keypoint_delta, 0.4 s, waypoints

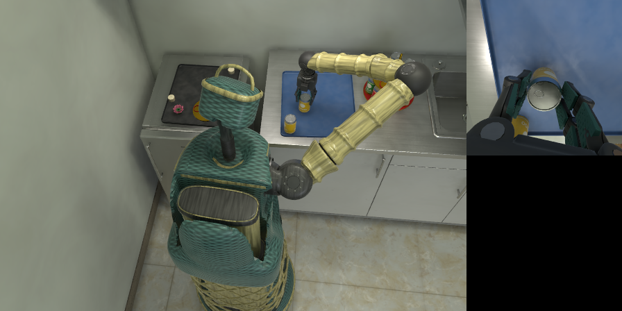R 223 1514 1305, 0 100 0, 93 0 -37, 51. Base. Camera 1602, -6 83 55, 100 8 0

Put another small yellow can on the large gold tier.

R513466503509500498489500502 B500500500
